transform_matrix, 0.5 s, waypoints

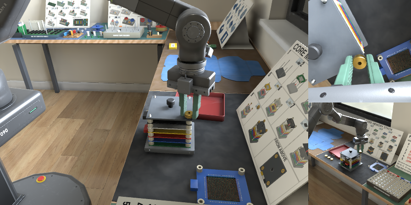R 713 46 880, 0 0 -100, 97 -26 0, 23. Base. Camera 789 -516 1241, -26 83 -50, 96 27 -4
matrix: 0.255 0.967 -0.002 0.713 0.967 -0.255 -0.003 0.046 -0.003 -0.001 -1.000 0.880; gripper: 0.023
base: 0.000 0.000 0.000

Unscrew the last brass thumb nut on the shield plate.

matrix: -0.806 0.592 -0.004 0.713 0.592 0.806 0.002 0.046 0.004 -0.001 -1.000 0.879; gripper: 0.014
